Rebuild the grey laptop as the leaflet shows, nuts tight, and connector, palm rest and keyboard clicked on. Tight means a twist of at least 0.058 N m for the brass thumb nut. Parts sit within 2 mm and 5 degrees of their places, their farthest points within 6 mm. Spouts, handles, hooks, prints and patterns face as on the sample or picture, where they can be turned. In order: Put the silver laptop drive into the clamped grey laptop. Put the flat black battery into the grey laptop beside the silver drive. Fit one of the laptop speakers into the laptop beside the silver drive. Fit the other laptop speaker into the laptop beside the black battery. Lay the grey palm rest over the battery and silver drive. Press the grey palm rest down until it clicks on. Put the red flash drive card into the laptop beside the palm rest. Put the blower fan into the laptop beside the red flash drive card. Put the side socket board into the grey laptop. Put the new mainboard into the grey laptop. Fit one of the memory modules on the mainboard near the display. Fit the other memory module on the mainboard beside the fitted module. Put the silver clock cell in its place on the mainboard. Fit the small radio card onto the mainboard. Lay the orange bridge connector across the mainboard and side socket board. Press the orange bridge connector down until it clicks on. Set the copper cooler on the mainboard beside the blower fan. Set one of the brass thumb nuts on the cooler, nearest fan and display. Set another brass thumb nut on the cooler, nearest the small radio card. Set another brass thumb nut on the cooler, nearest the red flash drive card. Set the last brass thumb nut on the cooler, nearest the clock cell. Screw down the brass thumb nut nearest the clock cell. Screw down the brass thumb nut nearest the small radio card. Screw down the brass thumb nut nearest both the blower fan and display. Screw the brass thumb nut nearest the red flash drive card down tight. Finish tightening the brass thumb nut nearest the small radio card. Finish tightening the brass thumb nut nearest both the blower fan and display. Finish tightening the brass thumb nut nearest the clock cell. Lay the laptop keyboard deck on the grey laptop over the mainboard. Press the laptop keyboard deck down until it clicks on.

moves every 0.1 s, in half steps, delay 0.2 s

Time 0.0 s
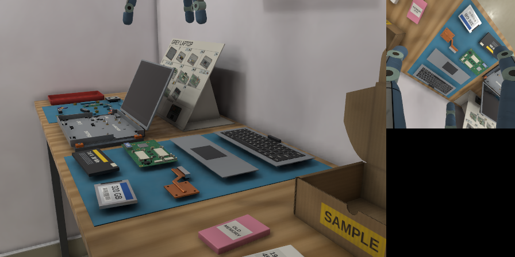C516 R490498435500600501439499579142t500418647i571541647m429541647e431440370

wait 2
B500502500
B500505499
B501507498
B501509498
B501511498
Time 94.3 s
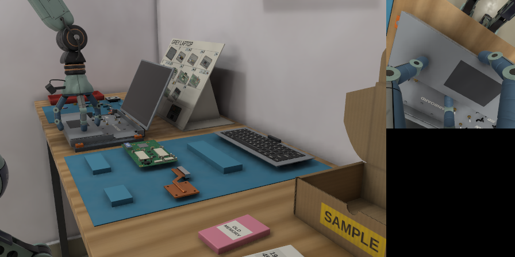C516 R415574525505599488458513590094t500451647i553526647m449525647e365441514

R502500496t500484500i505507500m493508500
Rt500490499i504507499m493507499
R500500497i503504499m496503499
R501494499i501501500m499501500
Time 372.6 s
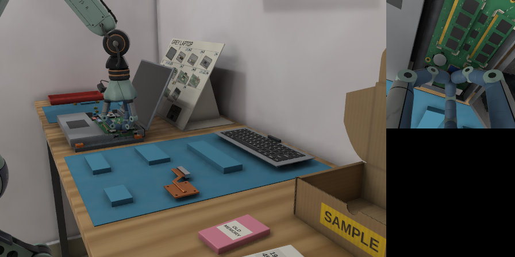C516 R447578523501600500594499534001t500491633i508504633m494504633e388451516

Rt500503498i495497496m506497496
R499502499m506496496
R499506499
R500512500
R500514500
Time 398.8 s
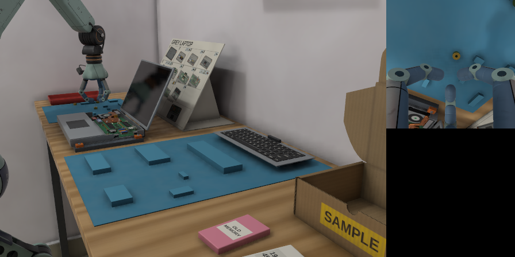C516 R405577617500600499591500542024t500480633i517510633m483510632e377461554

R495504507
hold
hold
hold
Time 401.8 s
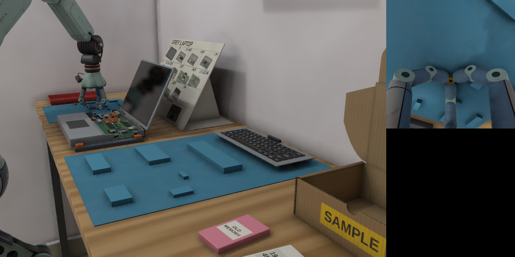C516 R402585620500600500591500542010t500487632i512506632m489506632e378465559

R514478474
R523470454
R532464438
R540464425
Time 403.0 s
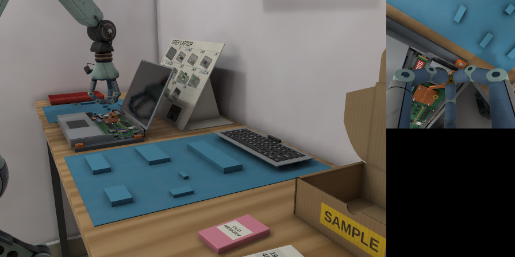C516 R426571576500600501591500542010t500487632i512506632m489506632e379450531

R545510416
R537512431500500500500
R528512450
R517510471
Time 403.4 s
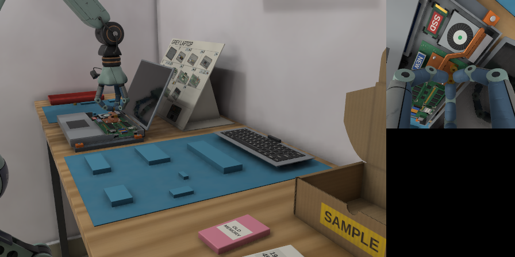C516 R435573558500600501591500542010t500487632i512506632m489506632e382450526

R508508485
hold
hold
Rt500502499i496499497
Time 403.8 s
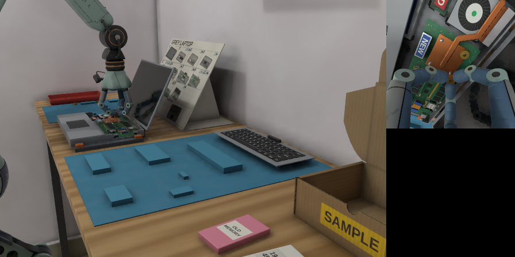C516 R438575554500600501591500542010t500487632i512506632m489506632e383450525

hold
hold
R503504500
R503508500
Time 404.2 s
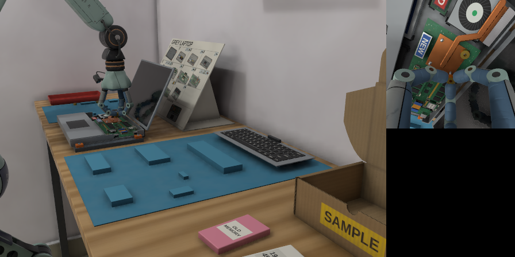C516 R438575554500600501591500542010t500487632i511507631m489506632e383450525

R501510499
R500510500499500499500
R500510500
R500510500
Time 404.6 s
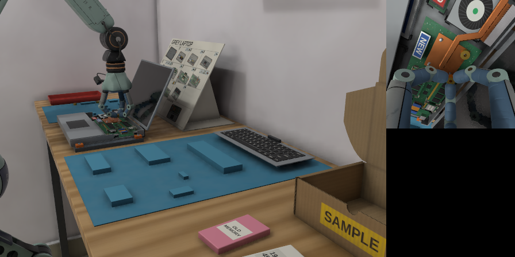C516 R438577554500600500591500542010t500487632i511507631m489506632e385451526

R500508500
R500506500
R500506500
R500500500
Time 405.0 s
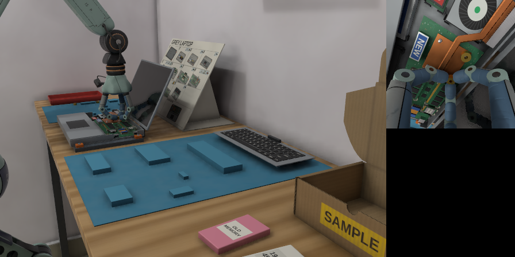C516 R438579554501600500591500542010t500487632i511506631m489506632e385452526

Ri497498499
hold
hold
hold
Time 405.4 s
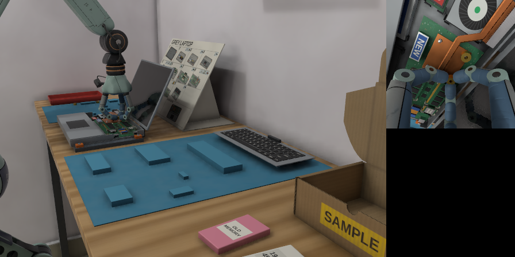C516 R438579554501600500591500542010t500487632i512506632m489506631e385452526

hold
hold
R499498499
hold
R500500497
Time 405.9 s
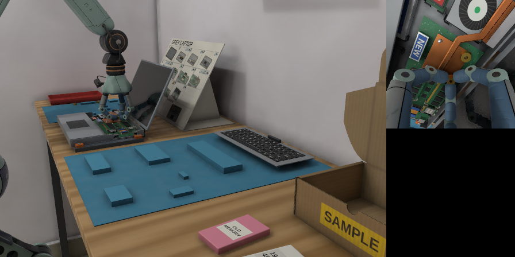C516 R438578554501600500591500542010t500487632i512506632m489506631e385452526

hold
R500500500
hold
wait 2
R500502500
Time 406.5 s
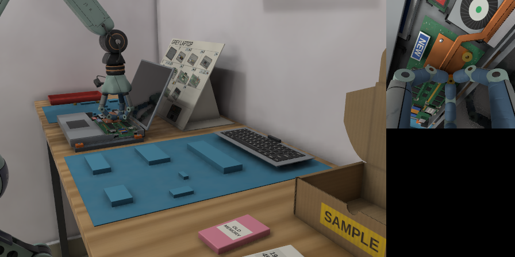C516 R438578554501600500591500542010t500487632i512506632m489506632e385451526

R500504500
R500506500
R500506500
R500506500
R500506500
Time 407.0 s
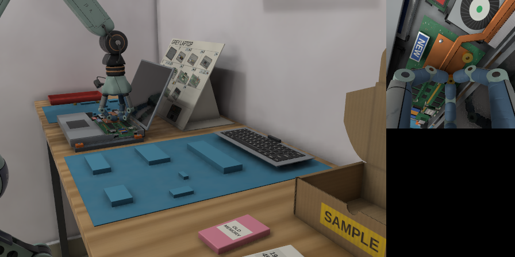C516 R438579553501600500591500542010t500487632i512506632m489506632e386452526

R500500500
hold
hold
hold
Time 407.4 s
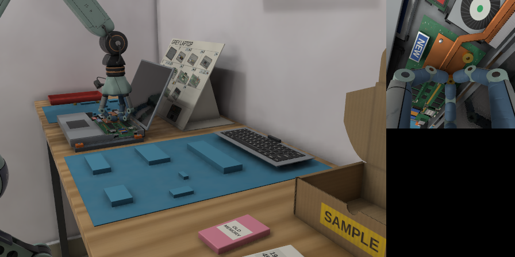C516 R438579553501600500591499542011t500487632i512507632m488506632e386452526

hold
hold
Rt500501499i498499499m502498499
Rt500501500i499500500m500499500
Rt500498500i501501500m499501500
Rt500497500i502501500m498502500
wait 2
R499498501
R497492500t500498501
R499486499
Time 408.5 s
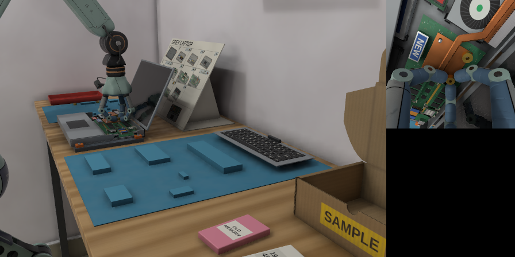C516 R438579554501600500591499542014t500486631i514507632m487508632e386452526

R500480500
R501482501i501501500m499500500
R500490500
Rm499500501
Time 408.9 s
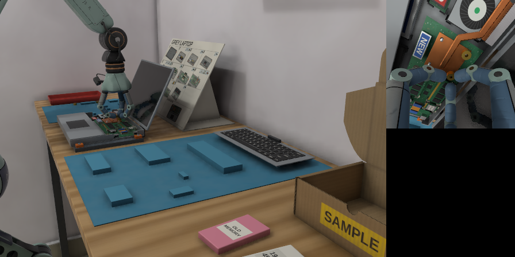C516 R438576554501600500591499542016t500484632i514508632m486508632e384451525

hold
Ri500500501
R498500504500502500500t500496501i503502501m497502500
R492496512
R482494525500502500500t500497500
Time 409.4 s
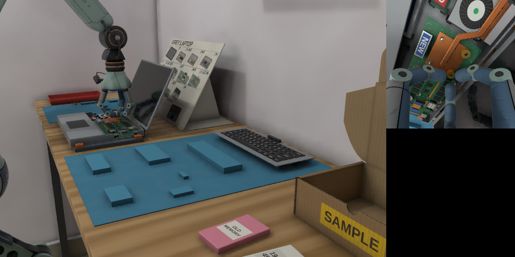C516 R438576554501600500591500542018t500483632i515509633m485508633e383450525

R467492544500504500500
R455492563500506500500
R446494577500506500500
R440498585500506500500
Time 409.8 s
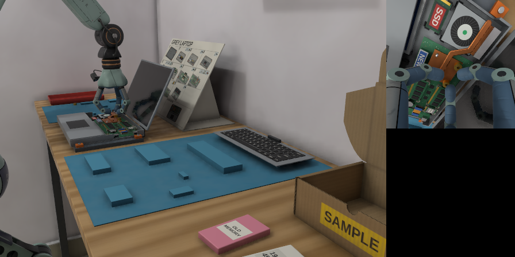C516 R431574563501600500592499539024t500480632i517510633m482510633e380449527

R437500588501508501500
R437500588501508501500
R438498589503508500500
R437498591503508500500
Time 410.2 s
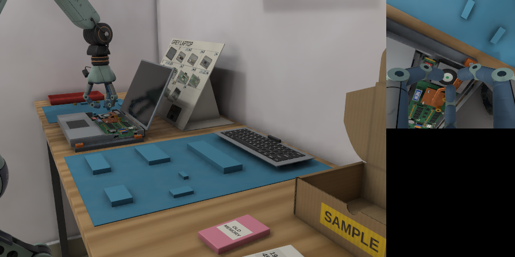C516 R418574582501600499594500534024t500480632i517510633m482510633e377450534

R437500588501508501500
R437500591500508500500
R438502592500508500500
R440500588501508501500
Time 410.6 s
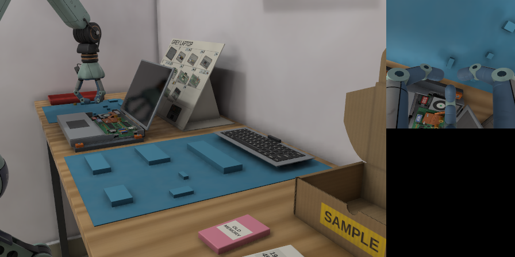C516 R403573602501600499596499528024t500480632i517510633m482510633e374453544

R437500591501508501500
R437502588503506500500
R438506586503506500500
R441510584501508501500
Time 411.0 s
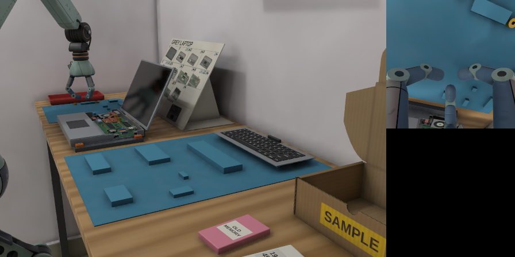C516 R390574622501600499597499522024t500480632i517510633m482510633e370458555

R450516570501506501500
R462518554501504501500
R477516532501504501500
R488512516
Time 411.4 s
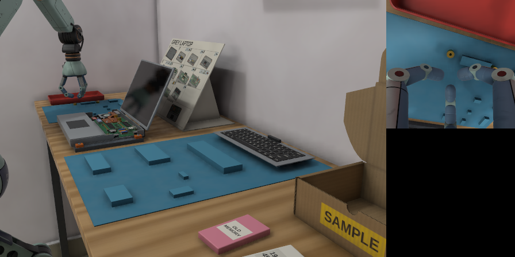C516 R379577637500600499598500518024t500480632i517510633m482510633e366466566

R497506506
R501502501501500499500
hold
hold
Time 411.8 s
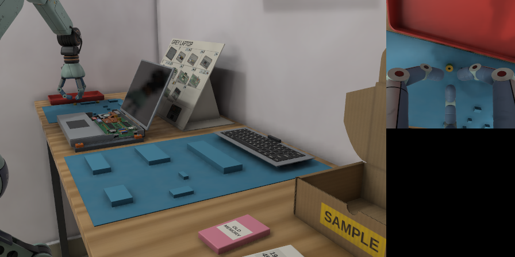C516 R377579639500600500599500517024t500480632i517510633m482510633e366467567

R497506503
R494514503
R493524504
R494528503
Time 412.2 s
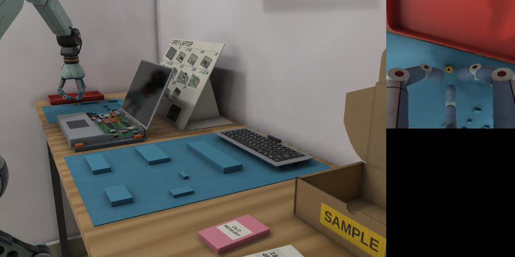C516 R377580640500600500599500517024t500480632i517510633m482510633e366468568

R496522501
R499514501
R500506500500498500500
hold
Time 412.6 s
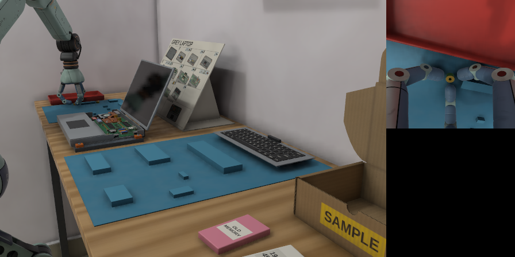C516 R376585640500600500599500517024t500480632i517510633m482510633e366470570

hold
Rt500506500i495497499m504498500
hold
Rt500505500i495497500m504498500
Rt500504500i496498500m505497500
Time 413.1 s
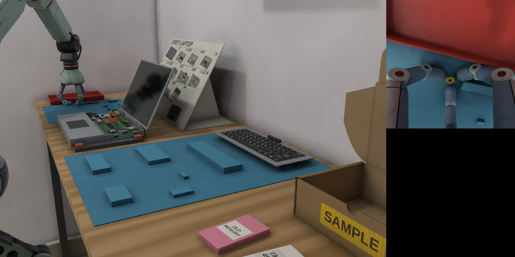C516 R376585640500600500598500518019t500483632i515509633m484509633e366470570

Rt500504500i496498500
Rt500504500i495497500m505497500
Rt500500499i497498498m502499498
Rt500502497i495497495m505497495
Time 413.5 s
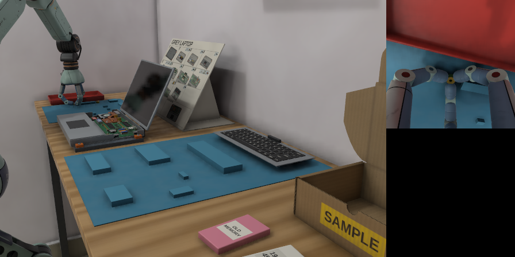C516 R376585640500600500598500518010t500488633i511507634m488507634e366470570

hold
Ri496498497m504498497
Ri497499498
hold
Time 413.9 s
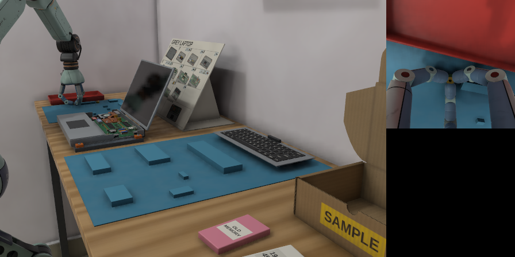C516 R376585640500600500598500518009t500487632i510506632m488506632e366470570

Rt500502499i497498498
hold
R500496500
R505490493
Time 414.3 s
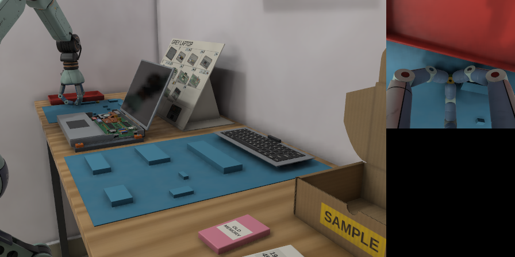C516 R376585640500600500598500518010t500487632i511506632m489506632e366470570

R509482483500502500500
R518474467
R529468452500504500500
R538464438500504500500
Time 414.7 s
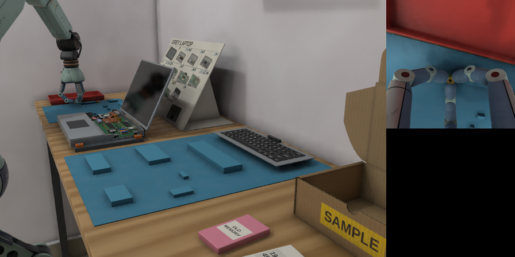C516 R378581636500600500599500517010t500487632i511506632m489506632e366467567

R546464426499506501500
R547468419499506501500
R550474416500506500500
R550482416499506499500
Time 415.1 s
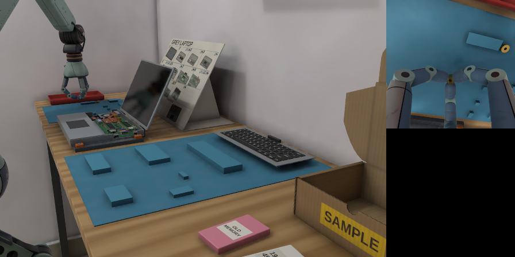C516 R387574621500600501599500513010t500487632i511506632m489506632e369457554

R552492415497504500500
R552498415497504500500
R552500415499506499500
R551500413500506500500
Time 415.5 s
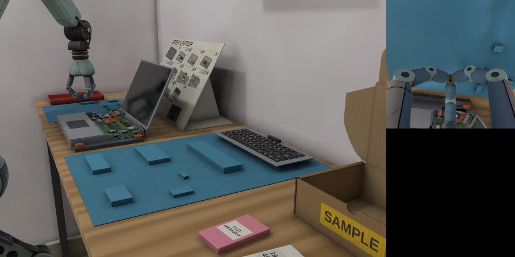C516 R399571602500600500600500509010t500487632i511506632m489506632e372451541

R551500413499506501500
R552502412497506500500
R553504413499506499500
R552506415499504499500
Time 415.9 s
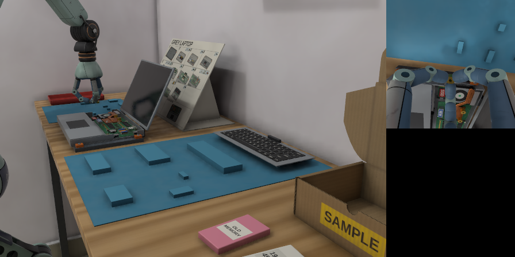C516 R410571583500600500600500504010t500487632i511506632m489506632e373448532

R547508419499504499500
R543510431499504499500
R534512445497504500500
R523512463t500503498i496499498m503498498
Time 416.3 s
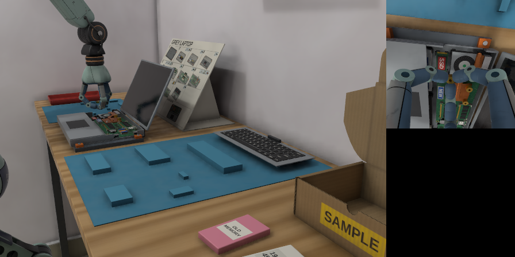C516 R421573565500600501600500501010t500487632i511506632m489506632e375447526

R512510481500502500500
R505506493
R501502499499500499500
R500500500
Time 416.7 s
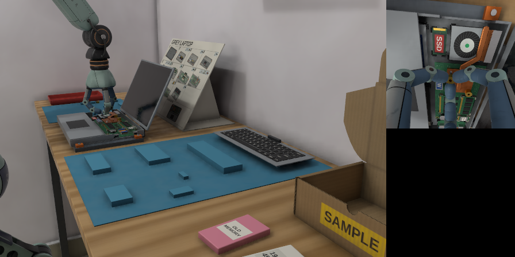C516 R424575559500600500600500499009t500487632i511506632m488506632e377447525

hold
hold
R500502500
R501506501501500501500
R501508501
